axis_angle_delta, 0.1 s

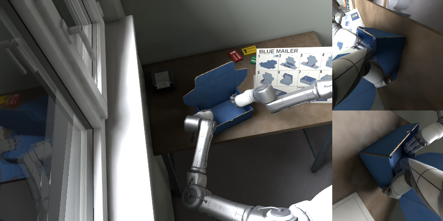R 820 16 843, 72 -20 -66, 2 97 -26, 11, tips 16 35 133, 24 62 133, 8 61 135, -12 59 129. L 805 251 841, 74 10 -67, 10 96 26, 10, tips 17 -38 133, 25 -67 134, 5 -62 136, -11 -59 129. Base. Camera -125 539 2373, 56 -7 -82, -34 -93 -15

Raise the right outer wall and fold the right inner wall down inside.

right position: -0.1 0.0 0.3; rotation: 1.00 0.06 0.01 0.4; gripper: 2.9; thumb: -0.2 -0.9 0.1; index: 0.1 1.5 0.2; middle: -0.1 1.3 0.0; ring: 0.0 1.0 0.1
left position: 0.0 0.0 0.3; gripper: 3.1; thumb: -0.2 1.2 0.1; index: 0.0 -1.3 0.1; middle: 0.0 -1.3 0.0; ring: 0.0 -1.1 0.1
base: 0.0 0.0 0.0
